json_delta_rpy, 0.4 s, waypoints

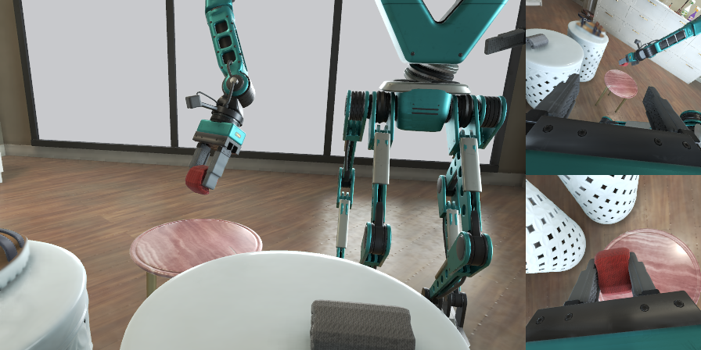R 385 -475 523, 48 -24 -84, -47 -88 -1, 41. L 306 84 788, 33 -90 -29, -89 -40 23, 94. Camera 1106 -210 750, -95 -18 -27, -20 98 3

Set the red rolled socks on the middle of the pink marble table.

{"right": {"position": {"x": -54.2, "y": -30.6, "z": -72.7}, "rotation": {"roll": -0.4, "pitch": 0.9, "yaw": -7.2}, "grip": 0.42}, "left": {"position": {"x": -0.1, "y": 0.0, "z": 0.0}}}
